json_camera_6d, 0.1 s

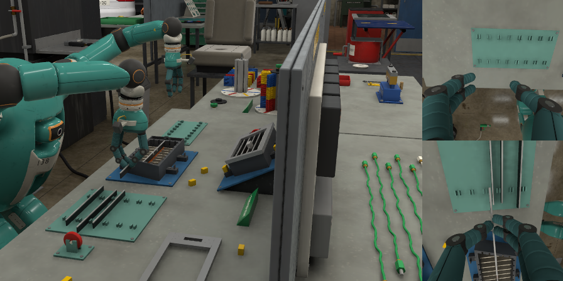R -213 56 1265, -8 94 33, -97 -15 20, 0, tips 0 -7 144, 12 7 146, -12 7 146. L -141 -188 1825, 0 95 32, -25 31 -92, 60, tips 0 39 145, 12 -38 147, -12 -38 147. Base. Camera 554, 0 -95 -32
{"right": {"position": [-0.213, 0.056, 1.265], "rotation": [-0.235, 0.308, -0.922, -0.969, -0.150, 0.197], "gripper": 0.000, "thumb": [0.000, -0.007, 0.144], "index": [0.012, 0.007, 0.146], "middle": [-0.012, 0.007, 0.146]}, "left": {"position": [-0.141, -0.188, 1.825], "rotation": [0.967, 0.085, -0.240, -0.254, 0.312, -0.915], "gripper": 0.060, "thumb": [0.000, 0.039, 0.145], "index": [0.012, -0.038, 0.147], "middle": [-0.012, -0.038, 0.147]}, "base": [0.000, 0.000, 0.000]}

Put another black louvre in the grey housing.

{"right": {"position": [-0.206, 0.038, 1.319], "rotation": [-0.236, 0.313, -0.920, -0.968, -0.157, 0.195], "gripper": 0.000, "thumb": [0.000, 0.017, 0.131], "index": [0.012, -0.013, 0.136], "middle": [-0.012, -0.010, 0.136]}, "left": {"position": [-0.141, -0.188, 1.825], "rotation": [0.967, 0.085, -0.240, -0.254, 0.311, -0.916], "gripper": 0.060, "thumb": [0.000, 0.039, 0.146], "index": [0.012, -0.038, 0.147], "middle": [-0.012, -0.038, 0.147]}, "base": [0.000, 0.000, 0.000]}
